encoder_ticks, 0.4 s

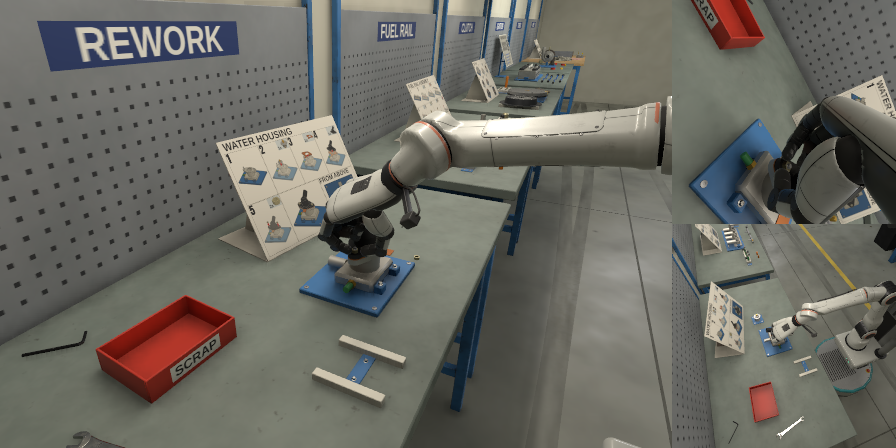R joints 6 3 97 -21 45 -30, 672 -90 978, 6 -35 -94, 98 19 0, 4, tips 24 49 154, 25 88 158, 9 61 106, -14 57 94, -30 55 85. Torso joints 327. Base. Camera 349 588 1396, 44 -79 -43, -88 -48 0
2112,2084,3157,1811,2557,1708,4,24,49,154,25,88,158,9,61,106,-14,57,94,-30,55,85,327,0,0,2048

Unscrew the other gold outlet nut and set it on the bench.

2109,2095,3144,1809,2563,1708,1,24,49,154,25,81,155,9,61,106,-14,57,93,-30,55,85,327,0,0,2048
